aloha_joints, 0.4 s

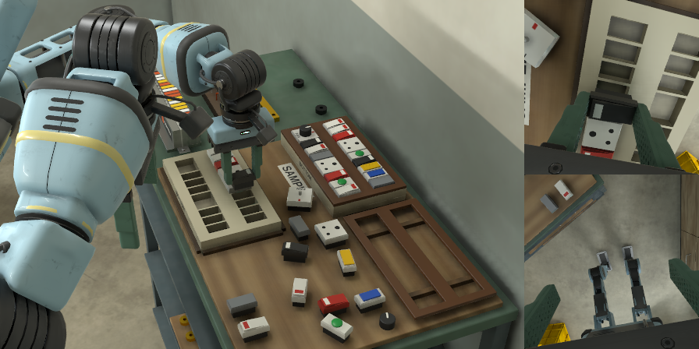R joints 143 18 -71 89 -64 115 -99, 428 -62 359, 0 0 -100, 0 -100 0, 110. L joints 118 62 -86 101 -89 94 -26, 506 357 90, -1 -1 -100, -91 -41 1, 44. Torso joints 388. Base. Camera 628 -751 934, -6 79 -60, 100 6 -2
[2.053, 1.076, -1.498, 1.767, -1.557, 1.634, -0.457, 0.40, 2.504, 0.316, -1.246, 1.558, -1.119, 2.000, -1.727, 1.00, 0.388, 0.000, 0.000, 0.000]

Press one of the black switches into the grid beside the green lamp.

[2.030, 1.078, -1.503, 1.770, -1.573, 1.610, -0.455, 0.31, 2.504, 0.316, -1.246, 1.558, -1.119, 2.000, -1.727, 1.00, 0.388, 0.000, 0.000, 0.000]
